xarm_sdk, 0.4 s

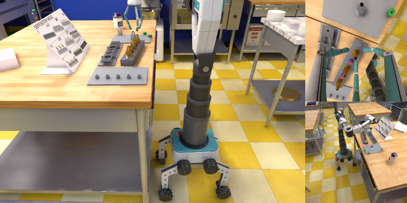R 370 -426 1033, 0 0 -100, -97 23 0, 52, tips 0 -32 200, 28 16 200, -28 17 200. Base. Camera 306 1061 1438, -2 -83 -56, -100 4 -2
arm.set_servo_cartesian([369.9, -426.1, 1032.7, -179.9, 0.3, -103.5])
arm.set_gripper_position(253)
arm.move_thumb(0.0, -32.4, 199.5)
arm.move_index(28.0, 16.4, 199.5)
arm.move_middle(-27.9, 16.6, 199.7)
base.move(0.0, 0.0, 0.0)

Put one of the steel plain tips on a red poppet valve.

arm.set_servo_cartesian([389.6, -533.1, 1038.2, -180.0, 0.2, -103.5])
arm.set_gripper_position(254)
arm.move_thumb(0.0, -32.5, 199.5)
arm.move_index(28.1, 16.5, 199.5)
arm.move_middle(-27.7, 16.7, 199.6)
base.move(0.0, -0.2, 0.0)
